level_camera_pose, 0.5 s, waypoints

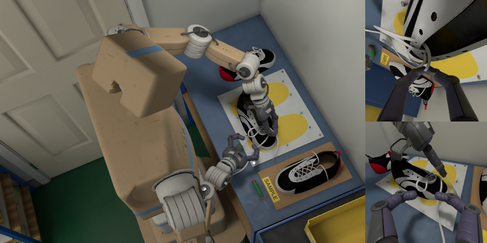R 58 1577 627, 53 43 73, 77 12 -63, 33, tips 0 -26 130, 0 24 130. L 156 1600 669, 32 84 -44, 46 27 85, 0, tips 0 6 147, 0 -6 148. Base. Camera 1660, -11 90 41, 99 12 0
R514894407553543573577512437033t500500500i500500500 L539900417532584456546527585000t500500500i500500500 B500500500

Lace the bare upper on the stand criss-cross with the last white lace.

L538897418532583455546528584000t500486493i500520490
